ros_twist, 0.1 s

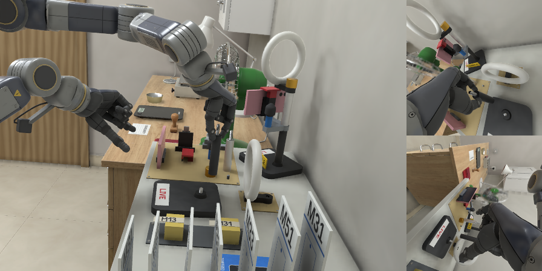R 449 61 148, 74 19 -64, -25 97 0, 72, tips 15 -12 123, 15 106 124, 6 44 74, -10 40 66, -21 39 60. L 632 152 152, -1 0 -100, -56 -83 1, 8, tips 15 -30 124, 16 -62 125, 6 -45 63, -10 -42 56, -22 -42 51. Camera 734 -658 453, -15 92 -35, 98 20 9

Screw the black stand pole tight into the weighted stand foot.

right_twist: {linear: {x: 0.000, y: -0.003, z: 0.000}, angular: {x: 0.00, y: 0.00, z: 0.00}}
right_gripper: {position: 0.072}
right_thumb: {thumb_x: 0.000, thumb_y: 0.000, thumb_z: 0.000}
right_index: {index_x: 0.000, index_y: 0.000, index_z: 0.000}
right_middle: {middle_x: 0.000, middle_y: 0.000, middle_z: 0.000}
right_ring: {ring_x: 0.000, ring_y: 0.000, ring_z: 0.000}
right_little: {little_x: 0.000, little_y: 0.000, little_z: 0.000}
left_twist: {linear: {x: -0.053, y: -0.153, z: -0.003}, angular: {x: 0.00, y: 0.00, z: 0.00}}
left_gripper: {position: 0.000}
left_thumb: {thumb_x: 0.000, thumb_y: 0.000, thumb_z: 0.000}
left_index: {index_x: 0.000, index_y: 0.000, index_z: 0.000}
left_middle: {middle_x: 0.000, middle_y: 0.000, middle_z: 0.000}
left_ring: {ring_x: 0.000, ring_y: 0.000, ring_z: 0.000}
left_little: {little_x: 0.000, little_y: 0.000, little_z: 0.000}
